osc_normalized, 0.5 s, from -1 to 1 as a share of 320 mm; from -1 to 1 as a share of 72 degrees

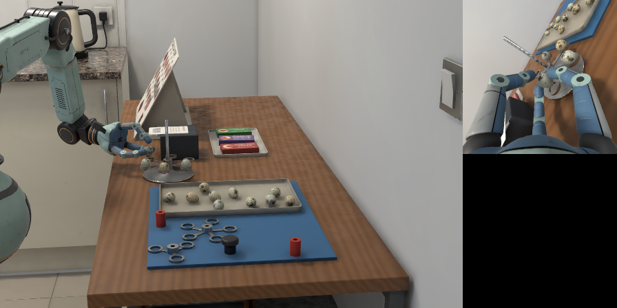R 477 149 72, 46 -88 -9, -16 2 -99, 23, tips 0 -17 145, 19 10 146, -18 8 146. Base. Camera -391 -1524 637, 54 79 -30, 82 -57 -1

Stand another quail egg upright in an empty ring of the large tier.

[0.013, 0.004, -0.050, -0.001, 0.003, 0.000, 0.88, 0.000, 0.000, 0.000, 0.000, 0.000, 0.000, 0.000, 0.000, 0.000, 0.000, 0.000, 0.000]
